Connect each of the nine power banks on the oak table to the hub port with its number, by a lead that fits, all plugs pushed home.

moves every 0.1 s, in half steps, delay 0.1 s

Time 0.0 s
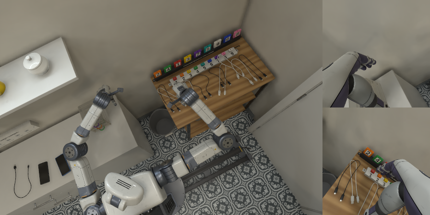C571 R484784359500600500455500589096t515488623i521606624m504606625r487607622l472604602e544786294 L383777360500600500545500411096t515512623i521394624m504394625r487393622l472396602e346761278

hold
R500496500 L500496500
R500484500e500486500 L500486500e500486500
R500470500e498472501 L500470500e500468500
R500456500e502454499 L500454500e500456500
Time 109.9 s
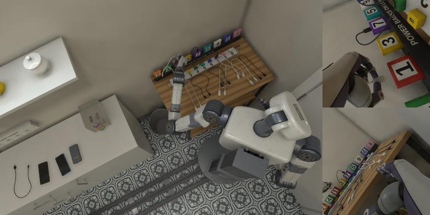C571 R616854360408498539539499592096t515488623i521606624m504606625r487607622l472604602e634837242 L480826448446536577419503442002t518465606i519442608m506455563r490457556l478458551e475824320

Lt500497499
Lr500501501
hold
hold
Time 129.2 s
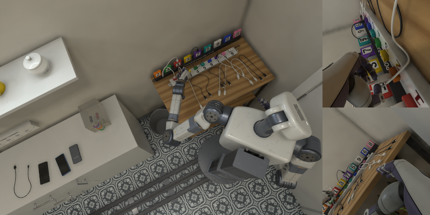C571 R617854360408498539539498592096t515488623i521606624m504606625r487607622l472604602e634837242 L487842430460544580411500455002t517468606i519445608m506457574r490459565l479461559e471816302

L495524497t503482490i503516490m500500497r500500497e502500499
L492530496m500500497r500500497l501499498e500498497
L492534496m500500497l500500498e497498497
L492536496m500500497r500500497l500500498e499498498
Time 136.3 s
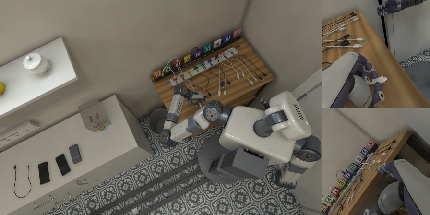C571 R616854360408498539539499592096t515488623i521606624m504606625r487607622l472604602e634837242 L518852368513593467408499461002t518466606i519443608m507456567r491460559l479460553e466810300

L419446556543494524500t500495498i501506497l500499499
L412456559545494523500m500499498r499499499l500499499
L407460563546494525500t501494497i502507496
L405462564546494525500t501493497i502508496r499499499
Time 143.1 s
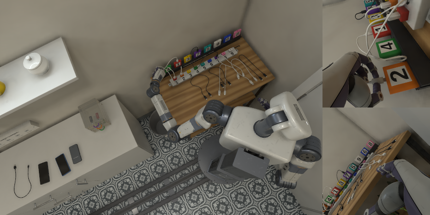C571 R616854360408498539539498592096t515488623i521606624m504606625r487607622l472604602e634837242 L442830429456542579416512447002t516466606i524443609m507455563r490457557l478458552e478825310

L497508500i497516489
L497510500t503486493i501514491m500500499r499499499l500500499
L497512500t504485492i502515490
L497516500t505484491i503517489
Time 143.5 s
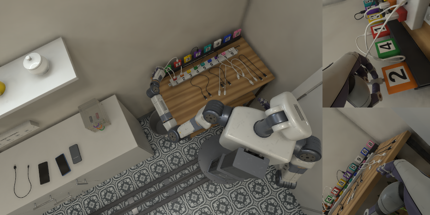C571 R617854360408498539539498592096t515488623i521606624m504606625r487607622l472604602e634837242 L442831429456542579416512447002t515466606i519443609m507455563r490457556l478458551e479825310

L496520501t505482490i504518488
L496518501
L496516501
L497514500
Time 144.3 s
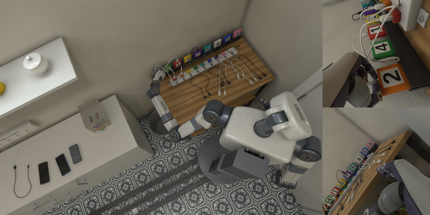C571 R617854360408498539539498592096t515488623i521606624m504606625r487607622l472604602e634837242 L442834429456542579416512447002t515466607i518443609m507455562r489457556l478458551e480826310

hold
hold
hold
hold
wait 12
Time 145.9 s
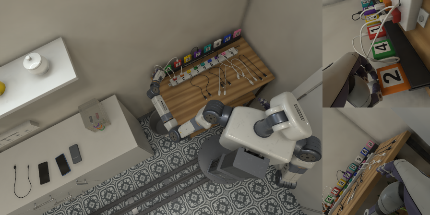C571 R617854360408498539539498592096t515488623i521606624m504606625r487607622l472604602e634837242 L442834429456542579416512447002t515466607i518443609m507455562r489457556l478458551e480826310

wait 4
L496508501
hold
hold
hold
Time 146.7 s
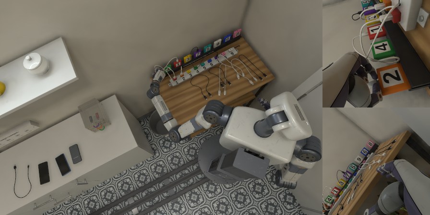C571 R617854360408498539539498592096t515488623i521606624m504606625r487607622l472604602e634837242 L442834429456542579416512447002t515466607i518443609m507455562r489457556l478458551e480826310

hold
hold
hold
hold
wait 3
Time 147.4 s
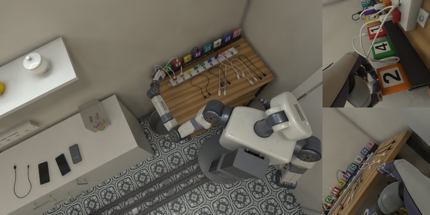C571 R617854360408498539539498592096t515488623i521606624m504606625r487607622l472604602e634837242 L442834429456542579416512447002t515466607i518443609m507455562r489457556l478458551e480826310

hold
hold
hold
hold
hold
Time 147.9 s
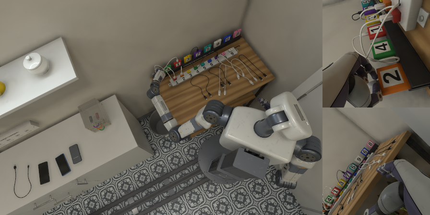C571 R617854360408498539539498592096t515488623i521606624m504606625r487607622l472604602e634837242 L442834429456542579416512447002t515466607i518443609m507455562r489457556l478458551e480826310

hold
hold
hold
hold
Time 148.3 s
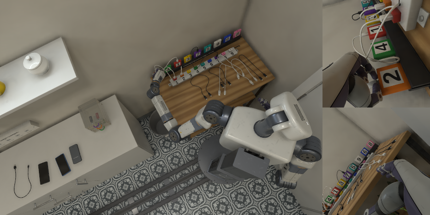C571 R617854360408498539539498592096t515488623i521606624m504606625r487607622l472604602e634837242 L442834429456542579416512447002t515466607i518443609m507455562r489457556l478458551e480826310

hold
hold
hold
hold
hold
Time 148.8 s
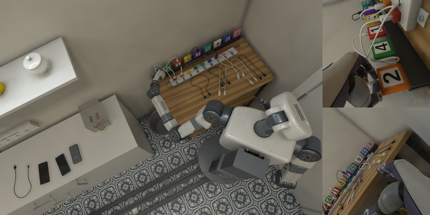C571 R617854360408498539539498592096t515488623i521606624m504606625r487607622l472604602e634837242 L442834429456542579416512447002t515466607i518443609m507455562r489457556l478458551e480826310

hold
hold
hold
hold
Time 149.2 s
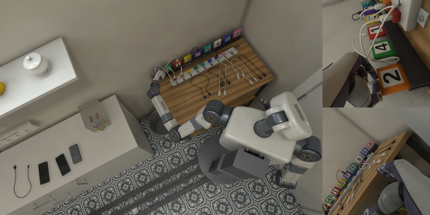C571 R617854360408498539539498592096t515488623i521606624m504606625r487607622l472604602e634837242 L442834429456542579416512447002t515466607i518443609m507455562r489457556l478458551e480826310

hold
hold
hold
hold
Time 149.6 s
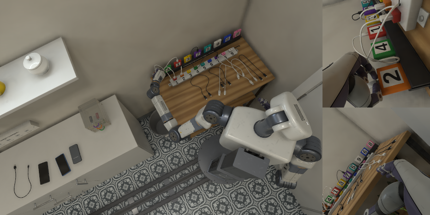C571 R617854360408498539539498592096t515488623i521606624m504606625r487607622l472604602e634837242 L442834429456542579416512447002t515466607i518443609m507455562r489457556l478458551e480826310

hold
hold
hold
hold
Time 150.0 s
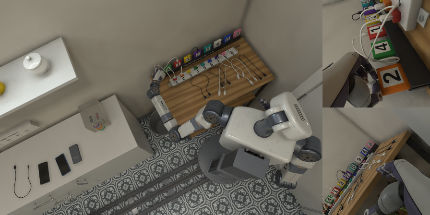C571 R617854360408498539539498592096t515488623i521606624m504606625r487607622l472604602e634837242 L442834429456542579416512447002t515466607i518443609m507455562r489457556l478458551e480826310

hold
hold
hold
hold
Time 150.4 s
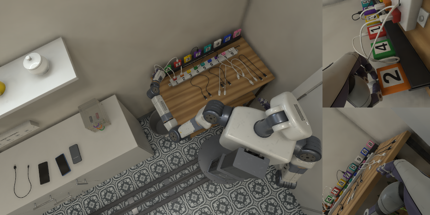C571 R617854360408498539539498592096t515488623i521606624m504606625r487607622l472604602e634837242 L442834429456542579416512447002t515466607i518443609m507455562r489457556l478458551e480826310

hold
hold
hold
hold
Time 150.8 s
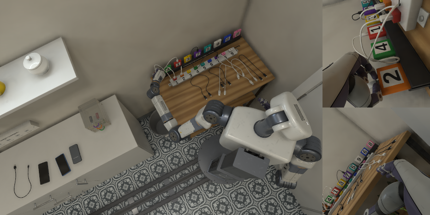C571 R617854360408498539539498592096t515488623i521606624m504606625r487607622l472604602e634837242 L442834429456542579416512447002t515466607i518443609m507455562r489457556l478458551e480826310

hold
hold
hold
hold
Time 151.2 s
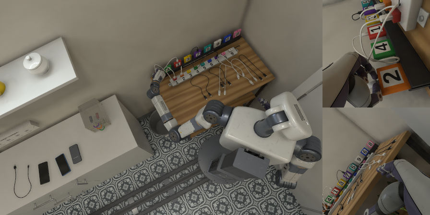C571 R617854360408498539539498592096t515488623i521606624m504606625r487607622l472604602e634837242 L442834429456542579416512447002t515466607i518443609m507455562r489457556l478458551e480826310

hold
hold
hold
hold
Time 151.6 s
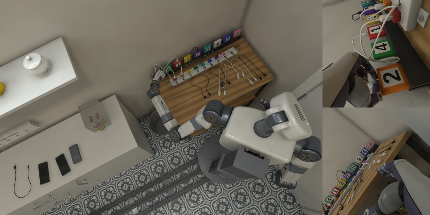C571 R617854360408498539539498592096t515488623i521606624m504606625r487607622l472604602e634837242 L442834429456542579416512447002t515466607i518443609m507455562r489457556l478458551e480826310

L500500497t504483490i504517489
L505492493t504485491i503515490
L512482483497498500500t504486492i503514491
L519476466494496499500t503490495i502511494
L534480441487492497500t502493497i501507496m500499500
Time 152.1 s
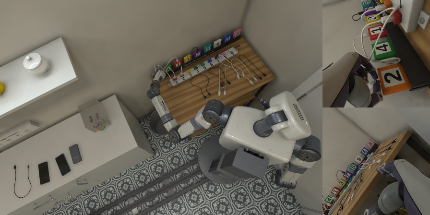C571 R616854360408498539539499592096t515488623i521606624m504606625r487607622l472604602e634837242 L443833428456543579416512447002t516466607i519443609m507455562r489457556l478458551e480826308

L545490422482490494500i501507496
L553504413473488489500
L557516412463488483500t501493496
L561526414455488477500t501492495i501508495
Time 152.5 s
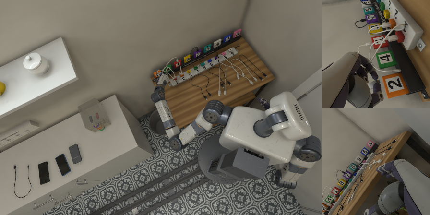C571 R616854360408498539539498592096t515488623i521606624m504606625r487607622l472604602e634837242 L449830416453551572419509442003t517466607i519443609m507455562r489457556l478458551e482823294

L565532416453490474500t501490495i502509495
L565536416452494470500i502510494
L564536414452498467500t501488494i502511493e492470465
L561538414452504464500e494474474
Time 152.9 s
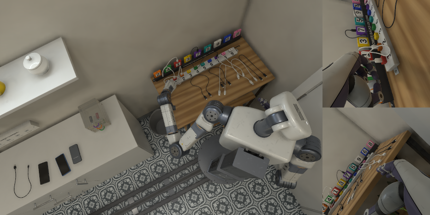C571 R616854360408498539539499592096t515488623i521606624m504606625r487607622l472604602e634837242 L462836398458576550425502434003t517466607i519444609m507454562r489457556l478458551e482816283

L561538414454508463500e507494487
L563538415454512463500e505496491
L564540417454516463500e498490491
L561540417454516463500e495488494
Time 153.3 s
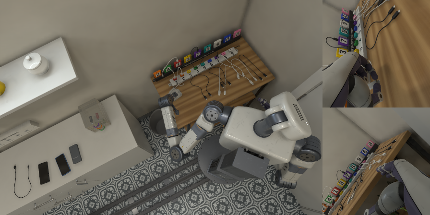C571 R616854360408498539539499592096t515488623i521606624m504606625r487607622l472604602e634837242 L476845378482596520422499437003t516467607i518444609m507454562r489457556l478458551e483813279

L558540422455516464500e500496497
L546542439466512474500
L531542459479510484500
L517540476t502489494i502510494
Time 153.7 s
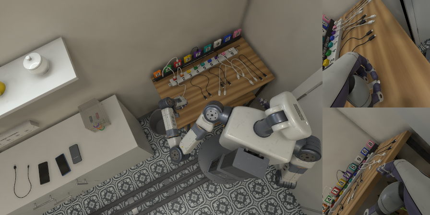C571 R616854360408498539539498592096t515488623i521606624m504606625r487607622l472604602e634836242 L488853362504600493416500445003t516467607i518444609m507454562r489457556l478458551e483812277

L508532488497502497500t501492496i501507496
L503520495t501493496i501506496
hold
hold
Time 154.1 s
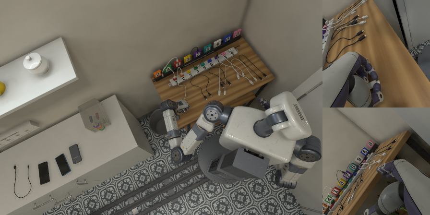C571 R616854360408498539539498592096t515488623i521606624m504606625r487607622l472604602e634836242 L491860358508599488415500447003t517466607i518443609m507454562r489457556l478458551e485812276

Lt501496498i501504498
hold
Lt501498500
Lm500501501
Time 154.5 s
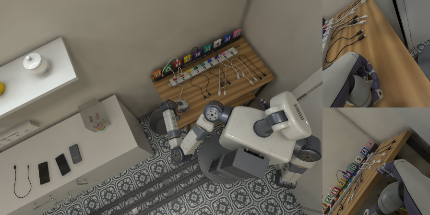C571 R616854360408498539539499592096t515488623i521606624m504606625r487607622l472604602e634836242 L491860358508599488415500447000t517461604i520448606m507454562r489457556l478458551e485813276

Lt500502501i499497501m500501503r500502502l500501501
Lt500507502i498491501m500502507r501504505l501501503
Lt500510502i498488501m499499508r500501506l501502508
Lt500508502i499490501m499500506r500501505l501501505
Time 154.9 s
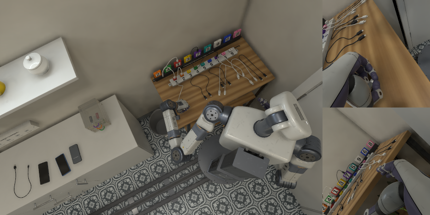C571 R616854360408498539539499592096t515488623i521606624m504606625r487607622l472604602e634836242 L491860358508599488415500447000t518463606i519445607m507456566r490459558l478459552e485813276

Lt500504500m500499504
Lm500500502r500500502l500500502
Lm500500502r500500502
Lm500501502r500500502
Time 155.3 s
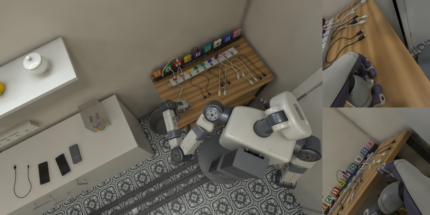C571 R616854360408498539539499592096t515488623i521606624m504606625r487607622l472604602e634836242 L491860358508599489415500447010t518470607i518435608m506455572r490459563l478460558e485813276

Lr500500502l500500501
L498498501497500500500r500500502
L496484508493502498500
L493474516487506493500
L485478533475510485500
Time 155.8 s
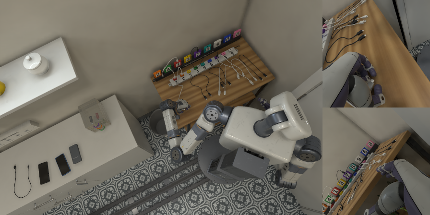C571 R616854360408498539539498592096t515488623i521606624m504606625r487607622l472604602e634836242 L491859358508599486415500448010t518470606i518435608m506456574r490460566l478460559e483812277

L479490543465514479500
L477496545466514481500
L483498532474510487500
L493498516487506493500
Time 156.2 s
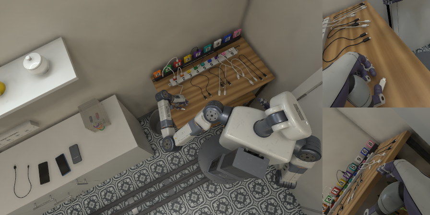C571 R616854360408498539539499592096t515488623i521606624m504606625r487607622l472604602e634836242 L488856364516594469411500454010t518470606i518435608m506456574r490460566l478460559e470812294

L498498504495502497500
hold
hold
L498500501500498500500
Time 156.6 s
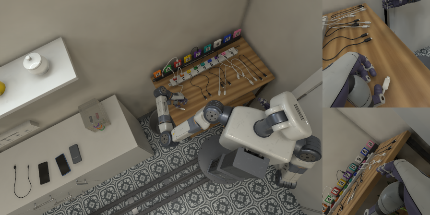C571 R616854360408498539539498592096t515488623i521606624m504606625r487607622l472604602e634836242 L486855367519590460410500457010t518470606i518435608m506456574r490460566l478460559e468811299

L496500498500488500500
L493500495500476500500
L491500492500464500500
L488500492500456500500
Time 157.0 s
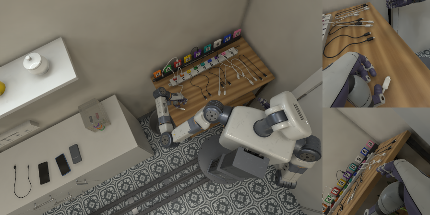C571 R616854360408498539539499592096t515488623i521606624m504606625r487607622l472604602e634836242 L486855367522590462413501450010t518470606i518435608m506456574r490460566l478460559e469812297

L488500492500452500500
L488500492498450501500
L488500492501450502500
L487500490501450502500
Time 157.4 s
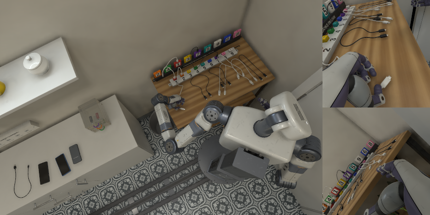C571 R616854360408498539539499592096t515488623i521606624m504606625r487607622l472604602e634836242 L484855365533590470433500426010t518470606i518435608m506456574r490460566l478460559e476813288

L487500490500450500500
L488500492500454500500
L492502494500460500500
L493500495500470500500
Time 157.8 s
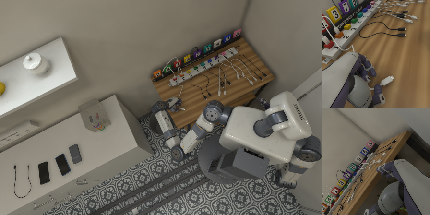C571 R616854360408498539539498592096t515488623i521606624m504606625r487607622l472604602e634836242 L482855364541590483461500408010t518470606i518435608m506456574r490460566l478460559e485815278

L497500497500484500500
L497500500500494500500
hold
hold
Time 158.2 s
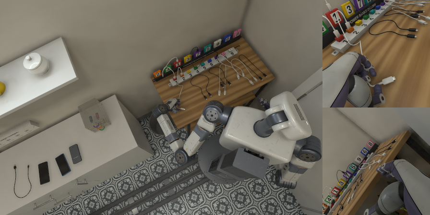C571 R616854360408498539539499592096t515488623i521606624m504606625r487607622l472604602e634836242 L481855364542590489475500403010t518470606i518435608m506456574r490460566l478460559e490815275

hold
L520510496
L536522491
L534532491
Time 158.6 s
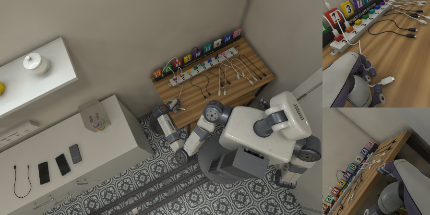C571 R616854360408498539539499592096t515488623i521606624m504606625r487607622l472604602e634836242 L482856364543590489475500403010t518470606i518435608m506456574r490460566l478460559e490816275

L516532495
L504522499
hold
hold
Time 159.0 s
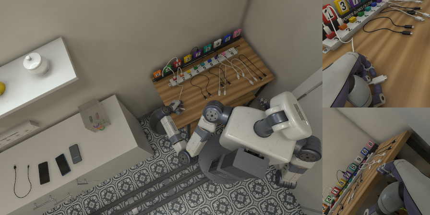C571 R616854360408498539539498592096t515488623i521606624m504606625r487607622l472604602e634836242 L486861362543590489475500403010t518470606i518435607m506456574r490460566l478460559e495817273

Lt499496501i500504501
hold
Li500505500
Lt499497500i500505500
Li500505500
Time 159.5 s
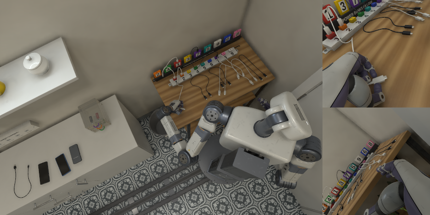C571 R617854360408498539539498592096t515488623i521606624m504606625r487607622l472604602e634836243 L486861362542590489475500403005t518467606i518439608m506456574r490460566l478460559e495817273

Li500505500
Lt499501500i500501500
Lt500497498i501504498m500500498r500500498l501500499
Lt500493497i501507497m500500497r500500497l501500497
